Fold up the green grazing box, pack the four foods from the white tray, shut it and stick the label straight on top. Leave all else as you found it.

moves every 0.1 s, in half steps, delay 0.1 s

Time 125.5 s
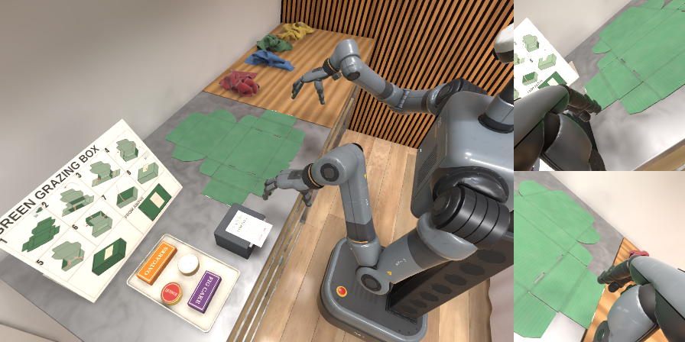C549 R550651479501600500409501542096t517487622i529606624m506607625r482607621e646653478 L523657364500600501591501458096t517513622i529394623m506393625r482393621e582682317

hold
R498500502
R490502510500502500500e489504498
R474508525500504500500e472508493
R456514539502504498500e455510488
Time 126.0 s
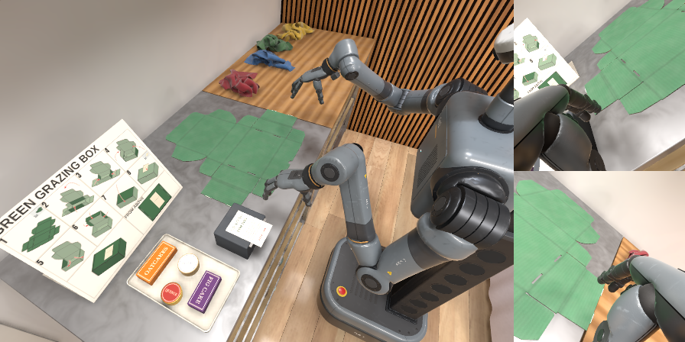C549 R548651481501600500410501543096t517487622i529606624m506607625r482607621e645654478 L523657364499600501591501458096t517513622i529394623m506393625r482393621e582682317

R444522547503504495500e440510483
R435530547505504493500e429508477
R430536541504504489500e422506472
R428538530506500487500e419500470
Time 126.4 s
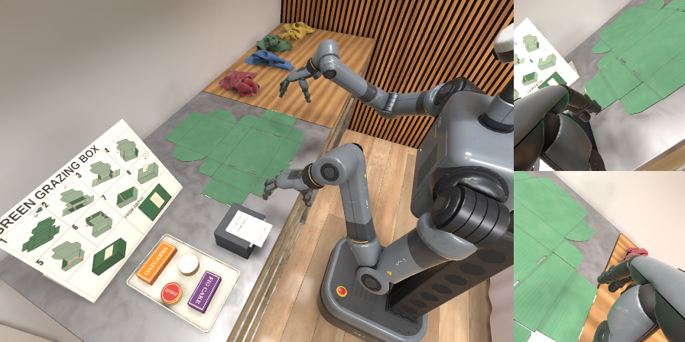C549 R536656491505600501411504546096t517487622i529606623m506607625r482607621e633656475 L523657364499600501591501458096t517513622i529394623m506393625r482393621e582682317

R430538519510498486500e423498468
R440536507510496486500e433494468
R451528501510496486500e444492470
R465520496508496490500e459494477
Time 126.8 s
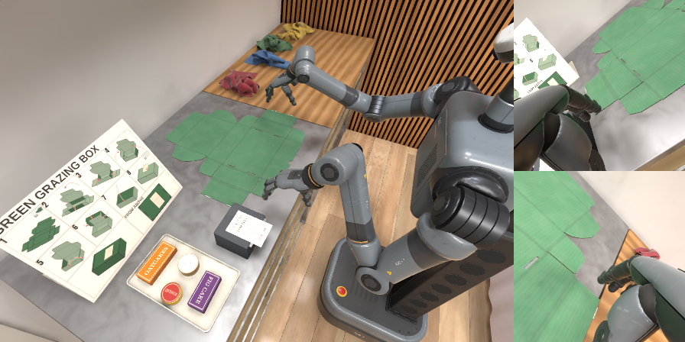C549 R523664494516598506411512545096t517487622i529606623m506607625r482607621e616655468 L523657364499600501591501458096t517513622i529394623m506393625r482393621e582682317

R481512495505496495500e477498486
R493504497
hold
hold
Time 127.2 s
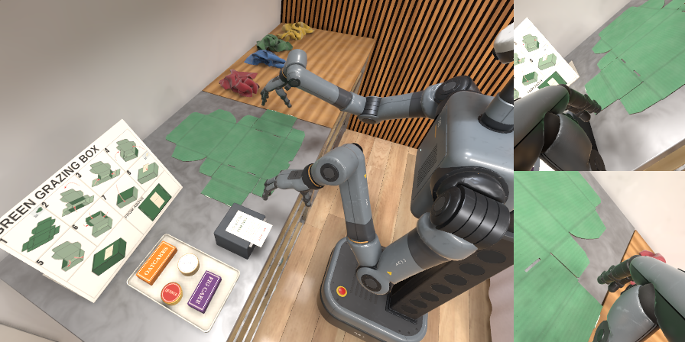C549 R519666494520598510411514543096t517487622i529606623m506607625r482607621e611654464 L523657364499600501591501458096t517513622i529394623m506393625r482393621e582681317

R500500500
hold
L500496500
R500500500e502494500 L500490500e500492500
Re504490497 L500486500e502484500
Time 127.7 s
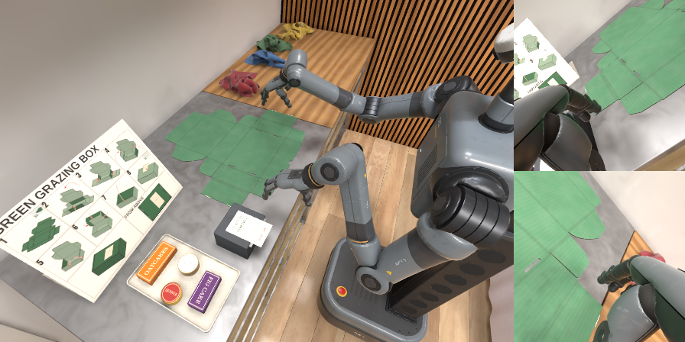C549 R519666494520598510411514543096t517487622i529606623m506607625r482607621e611654464 L523657364500600501591501458096t517513622i529394623m506393625r482393621e582681317

R500502500e506486497 L500480500e502478498
Re508484497 L502476500e502474500
Re508480497 L500470500e502470500
Re509478494 L500466500e502466500
